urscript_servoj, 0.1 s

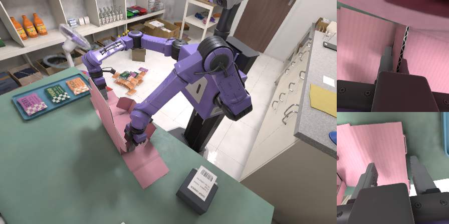R joints 83 54 96 89 -50 -102 57, 543 -245 828, -4 24 -97, 16 -96 -24, 60. L joints 148 -12 15 111 -11 -26 57, 504 131 818, 27 7 -96, 26 -97 0, 6. Torso joints 636. Base. Camera 599 493 1502, -40 -54 -74, -88 46 14
servoj([1.4505, 0.9404, 1.6713, 1.5616, -0.8721, -1.7744, 0.9873]) # right
rq_move(93) # right
servoj([2.5860, -0.2121, 0.2596, 1.9458, -0.1963, -0.4514, 0.9901]) # left
rq_move(237) # left
set_torso([0.636])
set_base([0.000, 0.000, 0.0000])

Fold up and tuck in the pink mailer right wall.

servoj([1.4622, 0.9218, 1.6736, 1.5738, -0.8552, -1.7758, 1.0198]) # right
servoj([2.5631, -0.2215, 0.2528, 1.9445, -0.2037, -0.4212, 0.9880]) # left
rq_move(255) # left
set_base([0.000, 0.000, -0.0003])
